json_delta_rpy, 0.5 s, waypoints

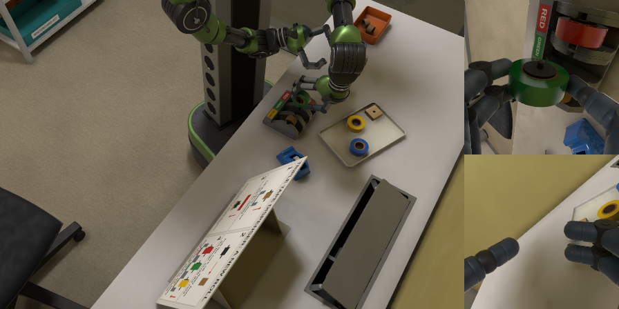R 293 46 143, 96 30 -2, 23 -77 -60, 38, tips 0 -28 129, 12 27 130, -12 27 130. L 354 -119 112, -60 -25 -76, 69 32 -64, 42, tips 0 30 144, 12 -35 146, -12 -25 146. Base. Camera 888 -790 1127, -42 33 -85, 61 79 0

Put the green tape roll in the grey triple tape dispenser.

{"right": {"position": {"x": -0.7, "y": 0.5, "z": -0.4}, "thumb": {"thumb_x": 0.0, "thumb_y": -0.4, "thumb_z": -0.1}, "index": {"index_x": 0.0, "index_y": -0.3, "index_z": -0.1}, "middle": {"middle_x": 0.0, "middle_y": 0.1, "middle_z": -0.1}}, "left": {"position": {"x": 0.0, "y": -2.2, "z": -9.1}, "rotation": {"roll": 0.2, "pitch": -1.1, "yaw": -1.6}, "grip": 0.21, "thumb": {"thumb_x": 0.0, "thumb_y": -9.1, "thumb_z": -2.0}, "index": {"index_x": 0.0, "index_y": 16.5, "index_z": -3.7}, "middle": {"middle_x": 0.0, "middle_y": -1.8, "middle_z": 0.3}}}
